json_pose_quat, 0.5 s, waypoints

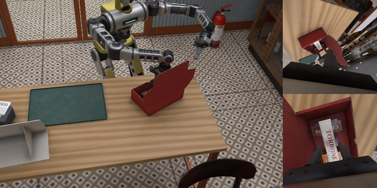R 534 -80 105, 1 -22 -97, -100 -4 -1, 53. L 542 191 219, 39 -73 -55, 74 -11 67, 0. Base. Camera 1503 -979 1377, -55 44 -71, 58 81 5
{"right": {"position": [0.534, -0.080, 0.105], "rotation": [0.075, 0.715, -0.690, 0.083], "gripper": 0.053}, "left": {"position": [0.542, 0.191, 0.219], "rotation": [0.471, 0.744, 0.472, -0.035], "gripper": 0.000}, "base": [0.000, 0.000, 0.000]}

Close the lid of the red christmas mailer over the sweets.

{"right": {"position": [0.526, -0.188, 0.159], "rotation": [-0.071, 0.730, -0.679, -0.030], "gripper": 0.097}, "left": {"position": [0.542, 0.190, 0.219]}, "base": [-0.001, 0.000, 0.000]}
